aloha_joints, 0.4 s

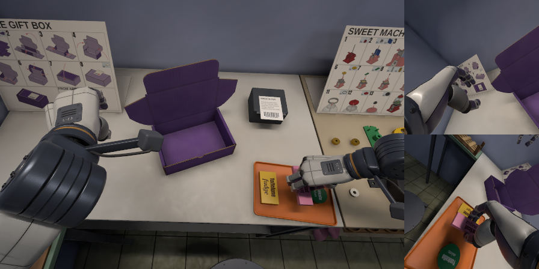R joints 90 81 -105 134 92 -44 -20, 368 -212 79, 0 0 -100, 37 93 0, 31, tips 15 23 124, 23 69 125, 7 69 125, -10 41 57, -21 41 52. L joints 70 53 -50 122 38 -85 56, 591 228 290, 42 2 -91, -91 -3 -42, 40, tips 15 -20 125, 23 -74 126, 7 -74 125, -10 -40 66, -21 -39 59. Torso joints 660. Camera 314 118 631, 47 -18 -87, -31 -95 3
[1.226, 0.928, -0.871, 2.136, 0.656, -1.485, 0.982, 0.41, 0.015, -0.020, 0.125, 0.023, -0.074, 0.126, 0.007, -0.074, 0.125, -0.010, -0.040, 0.066, -0.021, -0.039, 0.059, 1.573, 1.412, -1.829, 2.342, 1.601, -0.765, -0.348, 0.32, 0.015, 0.023, 0.124, 0.023, 0.069, 0.125, 0.007, 0.069, 0.125, -0.010, 0.041, 0.057, -0.021, 0.041, 0.052, 0.660]

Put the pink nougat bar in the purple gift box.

[1.221, 0.927, -0.866, 2.133, 0.654, -1.483, 0.978, 0.41, 0.015, -0.020, 0.125, 0.023, -0.074, 0.126, 0.007, -0.073, 0.125, -0.010, -0.040, 0.065, -0.021, -0.039, 0.059, 1.719, 1.321, -1.826, 2.267, 1.782, -0.855, -0.427, 0.17, 0.016, 0.039, 0.120, 0.022, 0.061, 0.123, 0.006, 0.062, 0.122, -0.011, 0.043, 0.056, -0.021, 0.042, 0.051, 0.660]
